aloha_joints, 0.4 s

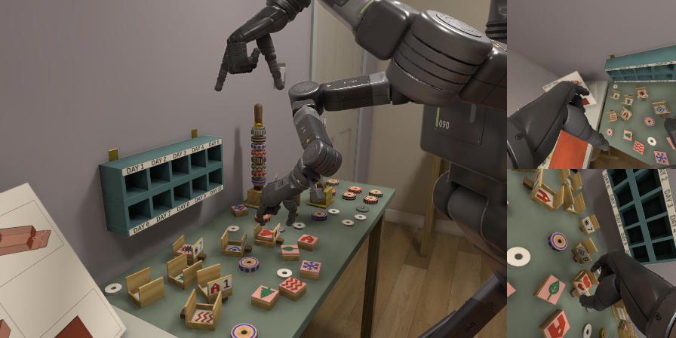R joints 82 27 -108 108 39 -95 93, 452 -144 83, -6 -35 -94, 98 -18 0, 35, tips 15 13 124, 15 81 125, 6 43 74, -10 40 66, -21 39 60. L joints 102 13 -64 81 61 -103 58, 541 21 449, 0 0 -100, -100 0 0, 72, tips 15 12 123, 15 -105 124, 6 -43 74, -10 -40 66, -21 -39 59. Torso joints 308. Base. Camera 641 731 499, -14 -95 -29, -99 15 -1
[1.783, 0.228, -1.117, 1.414, 1.059, -1.804, 1.020, 0.75, 0.015, 0.012, 0.123, 0.015, -0.105, 0.124, 0.006, -0.043, 0.074, -0.010, -0.040, 0.066, -0.021, -0.039, 0.059, 1.438, 0.465, -1.894, 1.887, 0.686, -1.658, 1.630, 0.36, 0.015, 0.013, 0.124, 0.015, 0.081, 0.125, 0.006, 0.043, 0.074, -0.010, 0.040, 0.066, -0.021, 0.039, 0.060, 0.308, 0.000, 0.000, 0.000]

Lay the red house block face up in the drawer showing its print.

[1.782, 0.229, -1.117, 1.415, 1.058, -1.804, 1.021, 0.75, 0.015, 0.012, 0.123, 0.016, -0.106, 0.124, 0.006, -0.043, 0.074, -0.010, -0.040, 0.066, -0.021, -0.039, 0.059, 1.357, 0.432, -1.856, 1.939, 0.778, -1.875, 1.951, 0.36, 0.015, 0.013, 0.124, 0.015, 0.081, 0.125, 0.006, 0.043, 0.074, -0.010, 0.040, 0.066, -0.021, 0.039, 0.060, 0.309, 0.000, 0.000, 0.000]
